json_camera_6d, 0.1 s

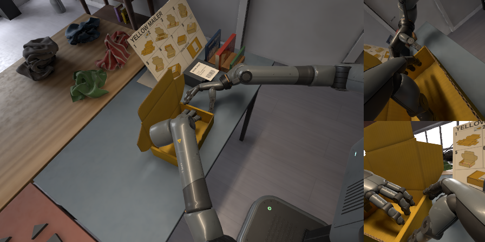R 68 -59 904, -38 90 21, -89 -42 17, 95, tips 17 -9 123, 29 103 124, 6 102 125, -18 102 121. L 24 50 861, 7 46 89, -48 80 -37, 96, tips 17 31 110, 31 -125 111, 6 -126 112, -20 -126 108. Base. Camera 794, -10 -55 -83
{"right": {"position": [0.068, -0.059, 0.904], "rotation": [-0.235, 0.122, -0.964, -0.894, -0.416, 0.165], "gripper": 0.095, "thumb": [0.017, -0.009, 0.123], "index": [0.029, 0.103, 0.124], "middle": [0.006, 0.102, 0.125], "ring": [-0.018, 0.102, 0.121]}, "left": {"position": [0.024, 0.050, 0.861], "rotation": [0.876, 0.395, -0.275, -0.476, 0.795, -0.375], "gripper": 0.096, "thumb": [0.017, 0.031, 0.110], "index": [0.031, -0.125, 0.111], "middle": [0.006, -0.126, 0.112], "ring": [-0.020, -0.126, 0.108]}, "base": [0.000, 0.000, 0.000]}

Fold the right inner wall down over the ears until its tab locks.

{"right": {"position": [0.072, -0.056, 0.910], "rotation": [-0.261, 0.119, -0.958, -0.897, -0.397, 0.195], "gripper": 0.096, "thumb": [0.017, -0.009, 0.123], "index": [0.030, 0.110, 0.120], "middle": [0.006, 0.102, 0.125], "ring": [-0.017, 0.102, 0.121]}, "left": {"position": [0.023, 0.050, 0.860], "rotation": [0.876, 0.398, -0.272, -0.478, 0.789, -0.385], "gripper": 0.096, "thumb": [0.017, 0.032, 0.109], "index": [0.032, -0.125, 0.111], "middle": [0.006, -0.126, 0.112], "ring": [-0.020, -0.127, 0.108]}, "base": [0.000, 0.000, 0.000]}
